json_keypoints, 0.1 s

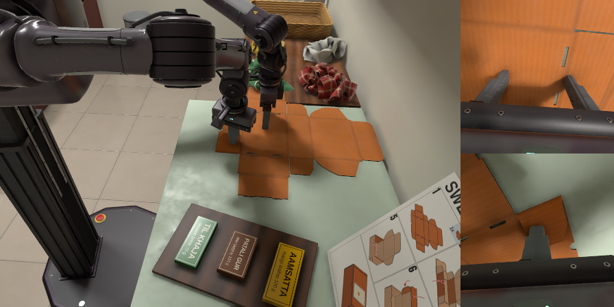R 480 -20 29, 3 15 -99, -87 49 5, 0. L 598 99 15, 0 0 -100, 21 98 0, 85. Base. Camera 380 -739 641, 9 73 -68, 99 -11 1
{"right": {"points": [476.7, -37.4, 147.6, 488.7, -24.8, 28.5, 471.3, -14.9, 29.4]}, "left": {"points": [598.3, 99.1, 134.8, 609.1, 150.3, 14.7, 587.5, 47.6, 14.8]}, "base": [0.0, 0.0, 0.000]}

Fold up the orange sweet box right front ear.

{"right": {"points": [474.4, -52.3, 170.4, 485.8, -42.8, 50.9, 468.3, -32.8, 51.7]}, "left": {"points": [598.2, 100.2, 125.8, 608.8, 151.3, 5.7, 587.4, 48.5, 6.0]}, "base": [0.0, -0.1, 0.000]}
